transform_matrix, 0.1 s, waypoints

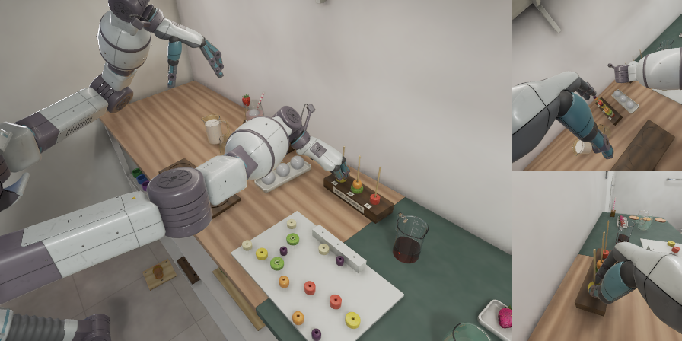R 1048 52 67, 47 12 -88, 24 -97 0, 0, tips 25 45 153, 24 73 155, 9 56 79. L 686 274 400, 0 0 -100, -100 0 0, 119, tips 22 14 152, 30 -130 154, 6 -130 154. Base. Camera 584 -700 756, 19 78 -60, 94 -32 -11
right matrix: 0.851 0.243 0.466 1.048 0.211 -0.970 0.119 0.052 0.481 -0.003 -0.877 0.067; gripper: 0.000; thumb: 0.025 0.045 0.153; index: 0.024 0.073 0.155; middle: 0.009 0.056 0.079
left matrix: 0.000 -1.000 0.002 0.686 -1.000 0.000 0.000 0.274 0.000 -0.002 -1.000 0.400; gripper: 0.119; thumb: 0.022 0.014 0.152; index: 0.030 -0.130 0.154; middle: 0.006 -0.130 0.154
base: 0.000 0.000 0.000

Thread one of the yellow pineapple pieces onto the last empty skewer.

right matrix: 0.858 0.248 0.450 1.049 0.220 -0.969 0.114 0.052 0.465 0.001 -0.885 0.061; gripper: 0.001; thumb: 0.022 0.044 0.152; index: 0.024 0.073 0.154; middle: 0.009 0.056 0.081
left matrix: 0.000 -1.000 0.000 0.689 -1.000 0.000 0.000 0.274 0.000 0.000 -1.000 0.398
